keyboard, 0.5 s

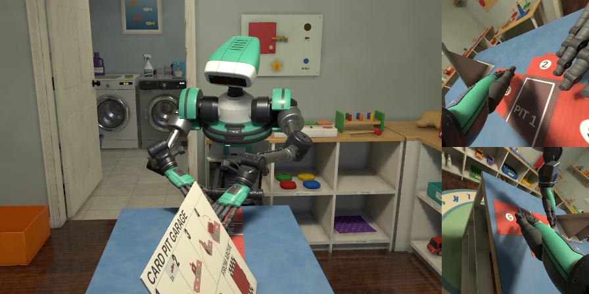R -116 581 1397, 7 100 -5, 81 -8 -59, 28, tips 55 104 74, 26 141 101, 5 153 102, -18 145 98, -39 120 88. L 15 586 1232, -5 100 -7, 64 9 77, 28, tips 55 -104 75, 26 -141 101, 5 -154 102, -18 -145 97, -39 -121 88. Camera 1366, 0 26 97, 100 0 0

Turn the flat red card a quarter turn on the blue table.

R> a4 f30 L> a3 f28 s2 x1
